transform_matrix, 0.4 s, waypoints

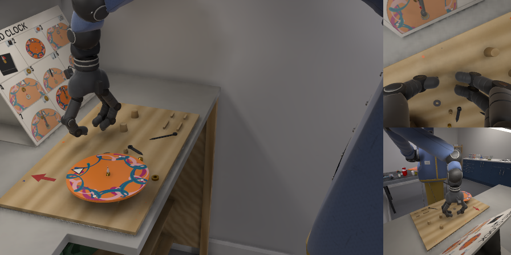R 810 126 41, 0 1 -100, 1 -100 -1, 30, tips 0 -27 159, 15 25 160, -15 26 160. Base. Camera -61 734 631, 57 -66 -49, -75 -67 3
matrix: 1.000 0.010 0.000 0.810 0.010 -1.000 0.006 0.126 0.000 -0.006 -1.000 0.041; gripper: 0.030; thumb: 0.000 -0.027 0.159; index: 0.015 0.025 0.160; middle: -0.015 0.026 0.160
base: 0.000 0.000 0.000

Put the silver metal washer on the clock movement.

matrix: 0.983 0.106 0.152 0.783 0.095 -0.992 0.080 0.132 0.160 -0.064 -0.985 0.055; index: 0.015 0.026 0.160; middle: -0.015 0.025 0.160
base: -0.001 0.000 -0.001
